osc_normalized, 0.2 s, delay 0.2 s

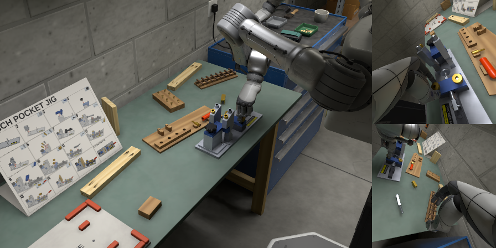R 609 -457 1057, 0 0 -100, 57 82 0, 51, tips 13 17 134, 25 85 136, 7 85 135, -11 44 71. L 462 -63 921, 0 1 -100, 14 -99 -1, 10, tips 16 -33 134, 16 -69 135, 7 -48 67, -12 -47 60. Base. Camera -51 1103 1806, 45 -67 -59, -83 -55 0

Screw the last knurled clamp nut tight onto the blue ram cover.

[0.000, 0.000, 0.000, 0.000, 0.000, 0.000, 0.01, 0.000, 0.000, 0.000, 0.000, 0.000, 0.000, 0.000, 0.000, 0.000, 0.000, 0.000, 0.000, 0.002, 0.002, -0.003, 0.000, -0.008, 0.570, 0.75, -0.001, 0.014, 0.001, -0.001, -0.012, 0.003, 0.000, 0.000, 0.000, 0.000, 0.000, 0.000, 0.000, 0.000, 0.000]
